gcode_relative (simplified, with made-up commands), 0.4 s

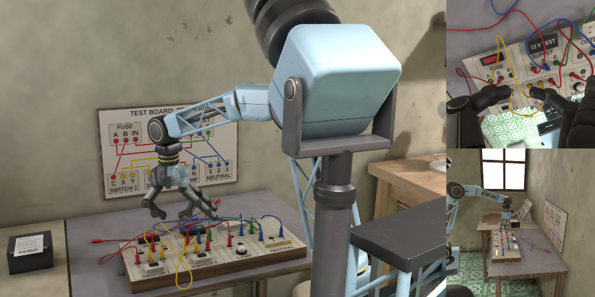R 639 134 960, 2 -4 -100, -50 -87 2, 32, tips 0 -29 157, 30 124 157, 0 26 160, -30 125 157. Camera -469 645 1519, 82 -51 -27, -53 -85 0

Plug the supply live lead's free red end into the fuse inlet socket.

G91 G1 X70.1 Y49.5 Z1.6 A-0.3 B0.8 C30.5 S24.0
M100 (thumb) 0.0 2.6 0.4
M100 (middle) 0.0 -4.5 0.2
